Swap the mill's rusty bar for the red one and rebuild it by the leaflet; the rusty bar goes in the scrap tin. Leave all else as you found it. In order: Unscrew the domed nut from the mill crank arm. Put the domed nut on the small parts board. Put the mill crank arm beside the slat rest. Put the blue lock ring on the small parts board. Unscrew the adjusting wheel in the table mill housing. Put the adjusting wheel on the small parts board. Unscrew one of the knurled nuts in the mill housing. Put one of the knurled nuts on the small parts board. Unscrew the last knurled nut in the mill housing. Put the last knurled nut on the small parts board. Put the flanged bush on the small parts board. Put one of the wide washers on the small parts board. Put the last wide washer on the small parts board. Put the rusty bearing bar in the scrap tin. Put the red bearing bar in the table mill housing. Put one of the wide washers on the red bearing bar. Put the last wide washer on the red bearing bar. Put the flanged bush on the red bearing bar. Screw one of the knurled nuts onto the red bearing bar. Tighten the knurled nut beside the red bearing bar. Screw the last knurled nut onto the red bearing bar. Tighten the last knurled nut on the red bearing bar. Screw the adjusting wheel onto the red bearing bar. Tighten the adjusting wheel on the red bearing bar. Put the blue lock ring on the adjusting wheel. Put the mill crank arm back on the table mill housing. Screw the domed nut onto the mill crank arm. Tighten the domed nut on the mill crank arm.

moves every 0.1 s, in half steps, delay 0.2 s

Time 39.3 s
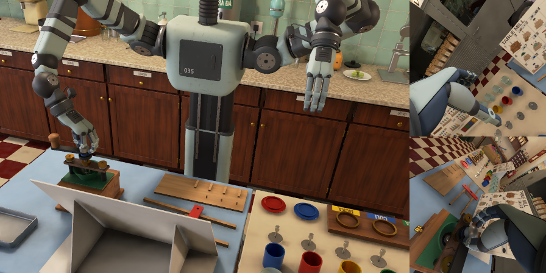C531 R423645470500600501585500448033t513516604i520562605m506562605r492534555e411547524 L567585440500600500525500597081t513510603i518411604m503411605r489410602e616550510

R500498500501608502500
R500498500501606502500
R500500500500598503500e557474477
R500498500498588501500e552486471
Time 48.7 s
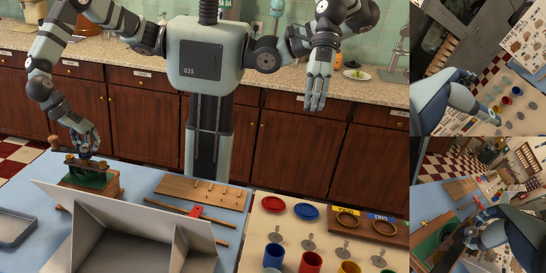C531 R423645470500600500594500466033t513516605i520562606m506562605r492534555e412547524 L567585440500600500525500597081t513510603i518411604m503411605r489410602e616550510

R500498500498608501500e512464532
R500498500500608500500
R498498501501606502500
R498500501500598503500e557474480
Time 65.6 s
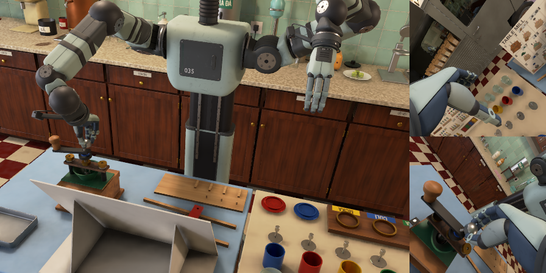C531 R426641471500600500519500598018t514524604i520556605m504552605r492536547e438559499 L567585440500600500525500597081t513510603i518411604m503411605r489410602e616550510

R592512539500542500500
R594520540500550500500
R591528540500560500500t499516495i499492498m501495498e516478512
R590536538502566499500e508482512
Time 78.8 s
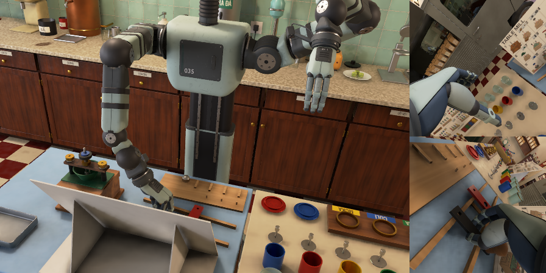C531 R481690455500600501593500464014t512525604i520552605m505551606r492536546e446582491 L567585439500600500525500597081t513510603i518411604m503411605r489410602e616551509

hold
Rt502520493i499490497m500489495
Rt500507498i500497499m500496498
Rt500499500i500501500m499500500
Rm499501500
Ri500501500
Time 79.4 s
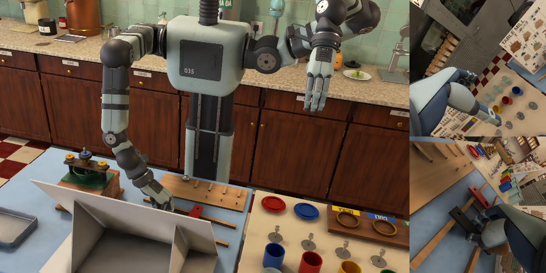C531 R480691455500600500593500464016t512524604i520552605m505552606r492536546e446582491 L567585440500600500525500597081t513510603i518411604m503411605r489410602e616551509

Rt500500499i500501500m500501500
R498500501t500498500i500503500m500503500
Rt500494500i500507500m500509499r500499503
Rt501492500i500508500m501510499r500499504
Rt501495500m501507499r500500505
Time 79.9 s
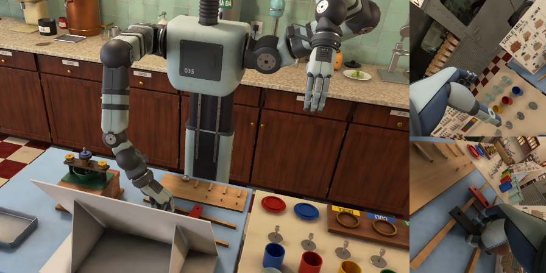C531 R480691455500600501593500464023t512521604i520556605m505556606r492536547e446582491 L567585440500600500525500597081t513510603i518411604m503411605r489410602e616551509

Rm501502500r500499505
Rr500499504
R500496503r500499504
R500484503t500501500
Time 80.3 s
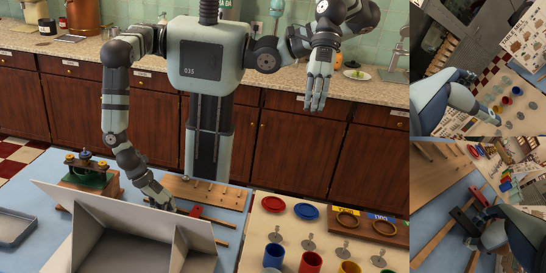C531 R480691455500600501593500464034t513516604i520562605m506563605r492534553e446582491 L567585440500600500525500597081t513510603i518411604m503411605r489410602e616551509

R498470501
R498452501
R500442503
R500442503
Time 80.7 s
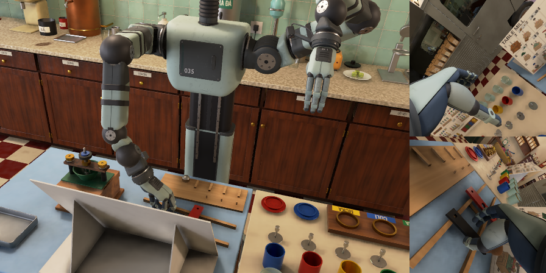C531 R480685455500600500593500465033t513517604i520562605m506562605r492534555e446577492 L567585439500600500525500597081t513510603i518411604m503411605r489410602e616551509

R498450501
R498470501
hold
hold
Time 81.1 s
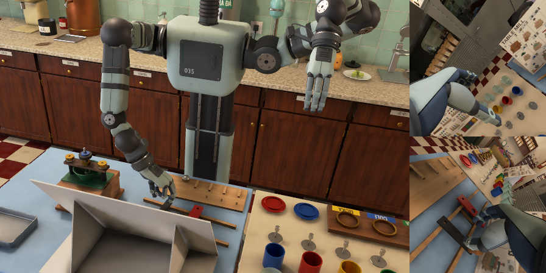C531 R481675455500600500593500465033t513517604i520562605m506562605r492534555e447569494 L568585440500600500525500597081t513510603i518411604m503411605r489410602e616551509

hold
hold
Rt499497501i499504501m499496498
Rt500489502i498513502m499485489
Rt500480501i496521500m499475472
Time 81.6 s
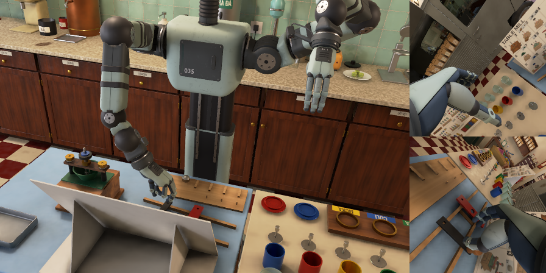C531 R481675455500600501594500465033t513517604i520562605m506562605r492534555e447568494 L567585439500600500525500597081t513510603i518411604m503411605r489410602e616551509

Rt500477499i495522498m500479465
Rt500483497i494515497m501489469
Ri496507498
hold
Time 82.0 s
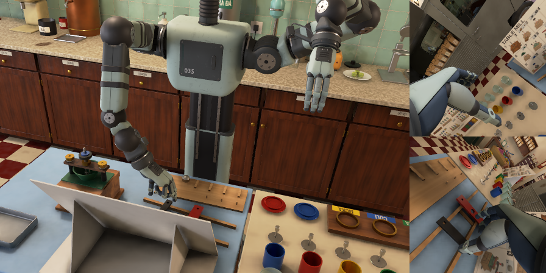C531 R481675455500600501594500465049t513499606i516582606m504539580r492534555e447568494 L567585440500600500525500597081t513510603i518411604m503411605r489410602e616551509

Rm500500497
Rt500499500m500500499
hold
hold
R497496503t500503501
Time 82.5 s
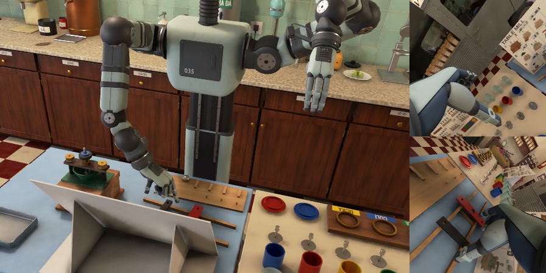C531 R481675455500600501594500465060t512490603i513589604m505537563r492534555e447568494 L567585440500600500525500597081t513510603i518411604m503411605r489410602e616551509

R493478504499506498500t500508501i500496501
R484458506499514498500t500511497i500493501
R462446512500526500500t500511493i500490497
R439440519500540500500t500510489i500490493
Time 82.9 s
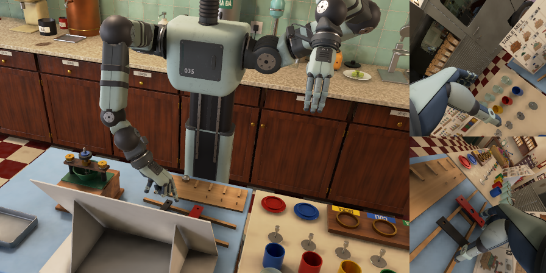C531 R480673455500600500593500463058t513492604i513588604m505537563r492534555e446566495 L567585439500600500525500597081t513510603i518411604m503411605r489410602e616551509

R421436522500558500500t500510489i500490489
R412436524500572500500t500510492i500491489
R408440525501582502500t501511496i501491493
R408444525501586502500t501510498i501490497e502434554
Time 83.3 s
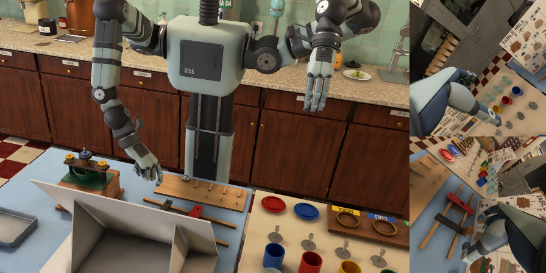C531 R466659458500600500573500432034t513508593i513572597m505537563r492534555e439548506 L567585440500600500525500597081t513510603i518411604m503411605r489410602e616551509

R405450525500584500500t501505499i501491499e512442550
R403456526500580500500i500495500e515454545
R399466527501572502500i500497500e509466537
R401476526501562502500i500499500e501478526
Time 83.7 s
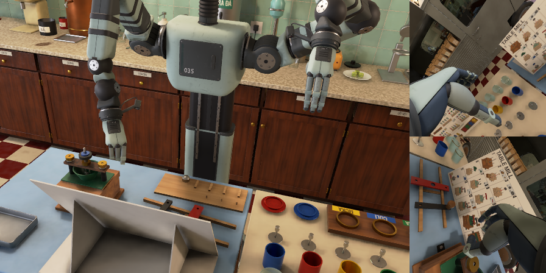C531 R445647464500600500518500402018t514518590i514561592m505537563r492534555e440535517 L568585440500600500525500597081t513510603i518411604m503411605r489410602e616551509

R413490523500544500500t500501500e486492512
R431506518500526500500t500502500i501496499m500500499
R460520512500514500500t500501500i500500499m499500500
R484528506i500501500m499500500
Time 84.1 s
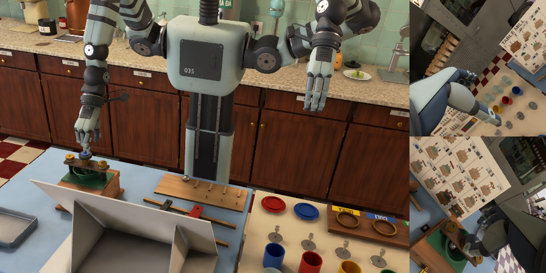C531 R427643468500600500480500402017t514518590i514560592m505537563r492534555e439532521 L567585440500600500525500597081t513510603i518411604m503411605r489410602e616551509

R497528503m500500501
R500522503m501500500
R500512503
hold
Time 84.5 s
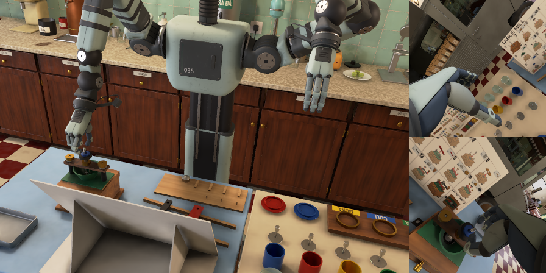C531 R422649470500600500474500404016t514519590i514560591m505536563r492534555e435536517 L567585439500600500525500597081t513510603i518411604m503411605r489410602e616551509

R500500503
hold
hold
hold
R500506503
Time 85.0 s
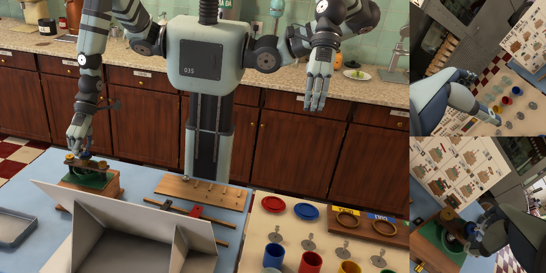C531 R422650470500600500474500403016t514519590i514560591m506536562r492534555e434537517 L567585440500600500525500597081t513510603i518411604m503411605r489410602e616551509

R500512503
hold
hold
R500500503
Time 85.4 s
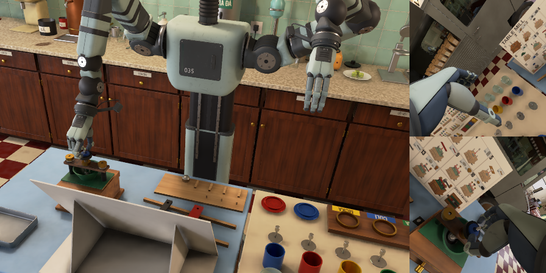C531 R422652470500600500474500403016t514519590i514560591m506536562r492534555e434538516 L567585440500600500525500597081t513510603i518411604m503411605r489410602e616551509

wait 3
Rt500503500i500497500
Rt501505500i501495500
hold
Ri501495500
Rt500497500i500499500
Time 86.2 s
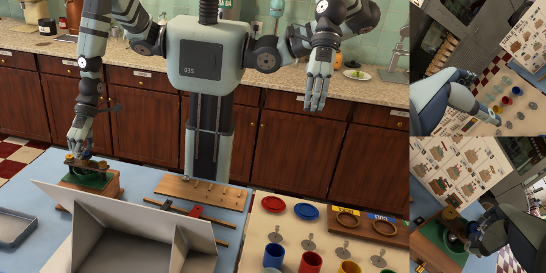C531 R422652470500600500474500403011t514523590i515556592m506536562r492534555e434538516 L567585440500600500525500597081t513510603i518411604m503411605r489410602e616551509

Rt500500499i500498499
Rt500502499i500497498m500500498r500500498
Rt500504499i500496498m500500497
R498496501t500503500i500497500r500500497
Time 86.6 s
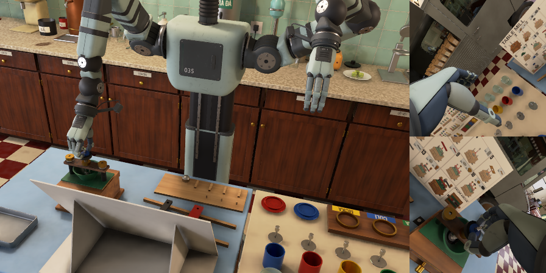C531 R422652470500600500474500403011t514522590i515554591m506536562r492534555e434538516 L567585440500600500525500597081t513510603i518411604m503411605r489410602e616551509

R498488501t500502500m500500497
R498484501t500501499m500500497r500500498
R500482503r500500498
R500478503
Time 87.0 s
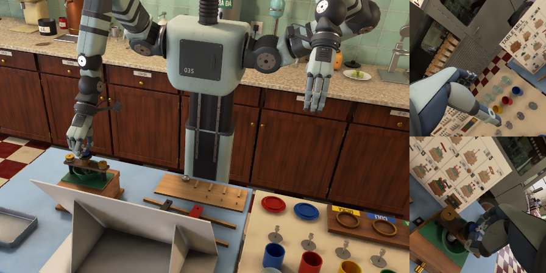C531 R422650470501600500474500403010t514522591i515554592m506537558r492534552e435537517 L567585440500600500525500597081t513510603i518411604m503411605r489410602e616551509

R500476503
R511476504500498500500
R532480506500492500500
R559488510500484500500
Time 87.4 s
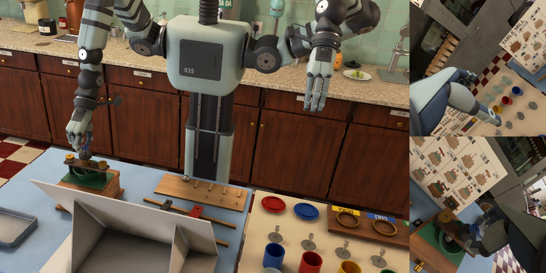C531 R422646470500600500474500403010t515522590i514554592m506537557r492534551e436534519 L567585440500600500525500597081t513510603i518411604m503411605r489410602e616551509

R583498513500474500500
R597508513500464500500
R600518514500454500500
R600528514500446500500
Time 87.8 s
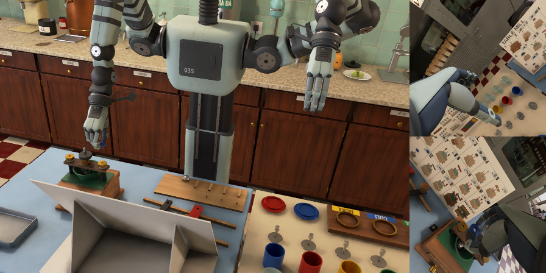C531 R437644471500600500489500401010t515522590i514554592m506537557r492534551e442531521 L567585440500600500525500597081t513510603i518411604m503411605r489410602e616551509

R595536515499440498500
R593544515499436498500i501497498
R591548513499434498500
R590552512500434500500
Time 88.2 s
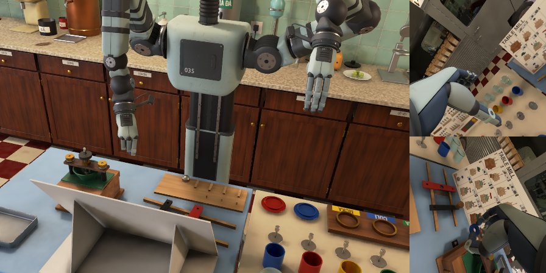C531 R459651474500600500531500405010t515522590i514554592m506537557r492534551e444535515 L568585440500600500525500597081t513510603i518411604m503411605r489410602e616551509

R587556511502434499500t499502499i500496498m500500499r500501499
R586560513500436497500t499501500i500497499
R581564514499440498500
R578566514500446500500
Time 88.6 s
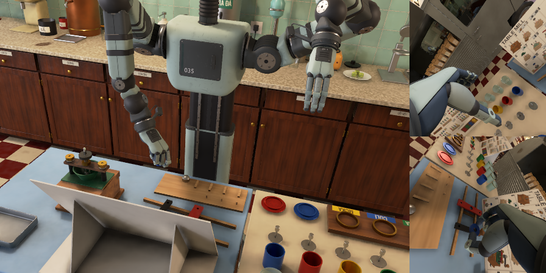C531 R482665476500600500577500436010t514522591i515554592m506537556r492535550e446551502 L568585439500600500525500597081t513510603i518411604m503411605r489410602e616551509

R580564512500452500500t500501499
R572562512499462498500t500502499r500500501e529570472
R552560510499474498500i501497498e499574477
R529552506500486500500t500503498i501496498r500500499e488562484
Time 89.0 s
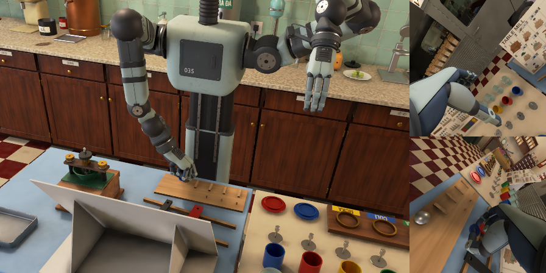C531 R499680478500600500595500467010t514522591i515554592m506537556r492535550e455567494 L568586440500600500525500597081t513510603i518411604m503411605r489410602e616551509

R510538505500494500500t500501499i500497499r500500499
R500524503
Rr500500501
Rm500500501
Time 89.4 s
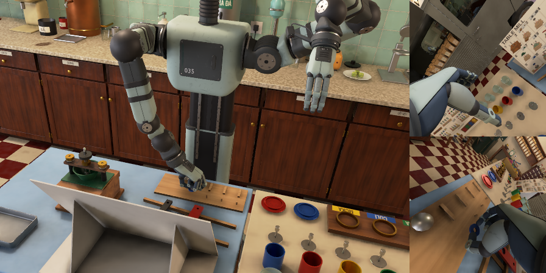C531 R503688479500600501597500474010t514523591i515554592m506537556r492535549e453576491 L567585439500600500525500597081t513510603i518411604m503411605r489410602e616551509

hold
hold
R500510503
R500522503
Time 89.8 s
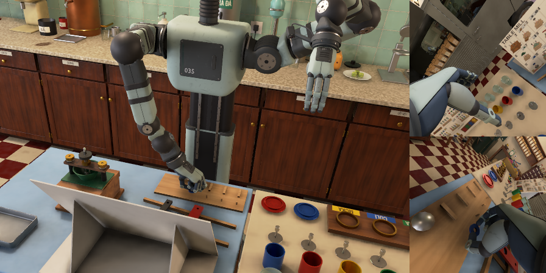C531 R503689479500600500597500474010t514522591i515554592m506537557r492535550e453577491 L568585440500600500525500597081t513510603i518411604m503411605r489410602e616551509

R500524503500498500500
R498518501
R498510504
hold
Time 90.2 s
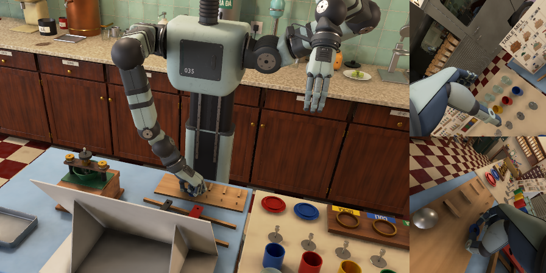C531 R503693479500600500597500475010t514522591i515554592m506537557r492535550e454581491 L567585440500600500525500597081t513510603i518411604m503411605r489410602e616551509

Rt500502499
R498500501t500501499
Ri500498499
Ri500499500
Rt500499500i500501500
hold
Rt500498500i500501500
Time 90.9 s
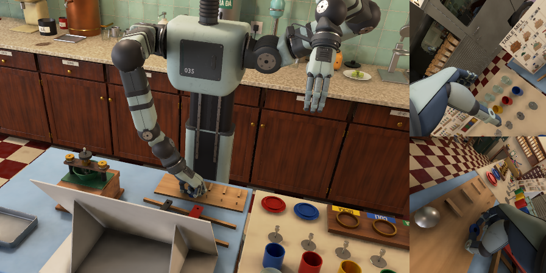C531 R503694479500600501597500475010t514522591i515554592m506537557r492535550e454582490 L567585440500600500525500597081t513510603i518411604m503411605r489410602e616551509

Ri500502500
Rt499497500i499505500m500500501r500500501
Rt500498500m500500503r500499503
Rt500499500m500500504r500499504
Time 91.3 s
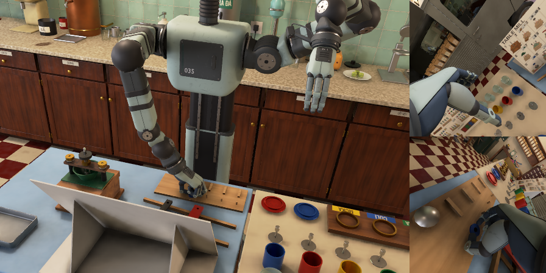C531 R503694479500600500597500475013t514521590i515556592m506537557r492535550e454582490 L567585440500600500525500597081t513510603i518411604m503411605r489410602e616551509

Ri500501500m500500504
R498496501
R498482501r500500501
R500464503
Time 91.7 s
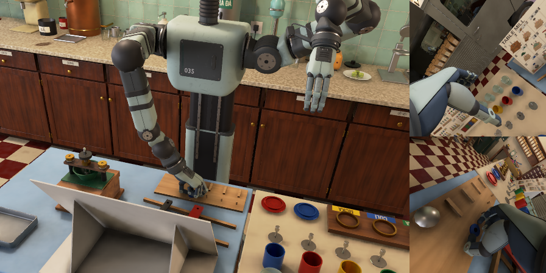C531 R503694479500600500597500475016t514519590i514560592m506536561r492534554e454582490 L567585440500600500525500597081t513510603i518411604m503411605r489410602e616551509

R500444503
R498432501
R500432503
R500442503
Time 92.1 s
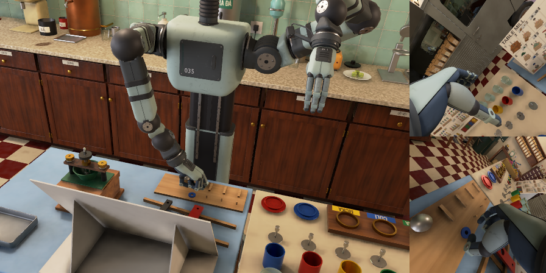C531 R503685478500600500597500475016t514519590i514560592m506536562r492534555e454575492 L567585439500600500525500597081t513510603i518411604m503411605r489410602e616551509

R498466501
hold
hold
hold
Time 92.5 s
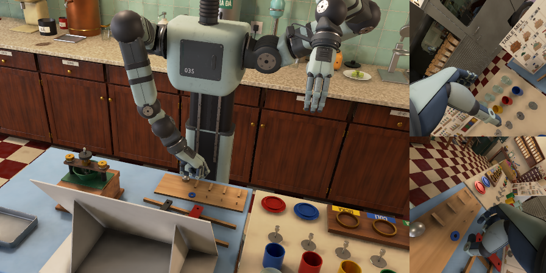C531 R503675479500600500597500475016t514519590i514560592m506536562r492534555e453564495 L568585440500600500525500597081t513510603i518411604m503411605r489410602e616551509

hold
Rt500498503i500503504m499500504
R498498504t500491510i501512511m499504519
Rt500479514i501523513m498520536
Rt500475510i503525508m500546538
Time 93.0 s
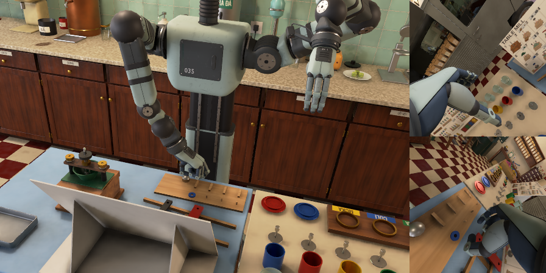C531 R503675479500600500597500475018t514518592i514562594m505536564r492534555e453564495 L567585440500600500525500597081t513510603i518411604m503411605r489410602e616551509

Rt499479503i505514502m500545525
Rt499489499i505507499m502536508
Rt499495499m501517500
hold
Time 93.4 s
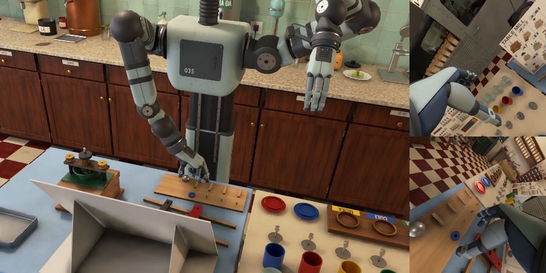C531 R503675479500600500597500475072t514495604i516587605m504572605r492534555e453564495 L567585440500600500525500597081t513510603i518411604m503411605r489410602e616551509

hold
R498496501499502498500t500502500m500499500
R493480501499512498500t500508501i500496501m500495500
R484462500500526500500t500511501i500493501m500492500
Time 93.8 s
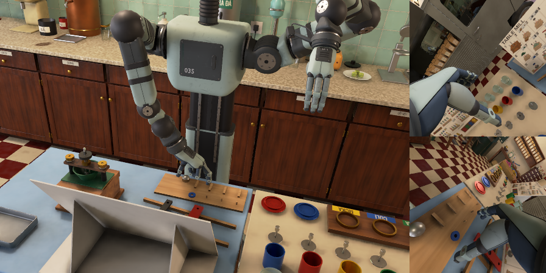C531 R503675479500600500597500475081t513490603i520589604m505589605r492534555e453564495 L567585440500600500525500597081t513510603i518411604m503411605r489410602e616551509

R465452499501552502500t500513501i500490501m500489500
R445452498500576500500t500512500i500490500m500489500
R438456496498592501500t500505500i500490500m500488500
R441462496500596503500t500505500i500490500m500495500e508454527
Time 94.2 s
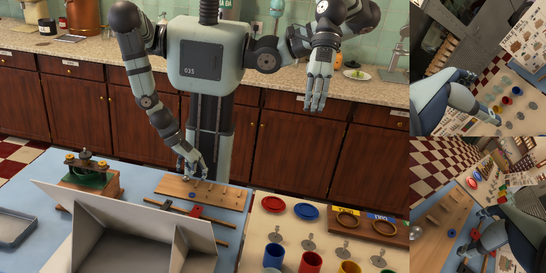C531 R499668478500600501589500454069t513500604i520582605m505582605r492534555e451557498 L567585439500600500525500597081t513510603i518411604m503411605r489410602e616551509

R449470497501592502500t500503500i500495500m500495500e506472519
R455474497500588500500t500502500i500501500m501500500e515488508
R458476497498586501500t500506500i500499500m500497500e527500498
R459476496500588503500t500501500m500499500e532512491
